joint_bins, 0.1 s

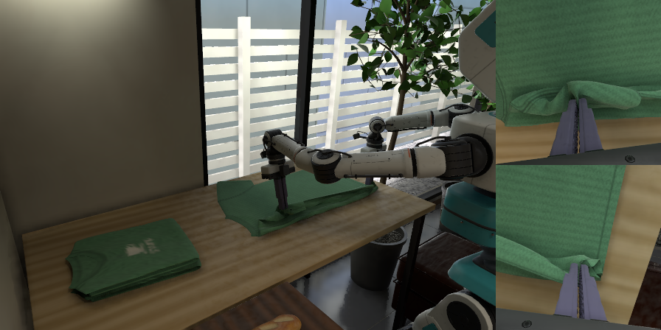R joints 91 1 -105 53 -80 79 37, 560 -11 48, 0 -1 -100, 25 -97 1, 4. L joints 71 45 -61 49 74 -107 15, 509 453 52, -24 -6 -97, 26 -97 0, 4. Torso joints 337. Base. Camera -490 1043 658, 85 -38 -36, -40 -91 0

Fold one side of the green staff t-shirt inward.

128 127 128 127 128 128 127 2 129 124 127 120 126 129 124 4 128 128 128 128
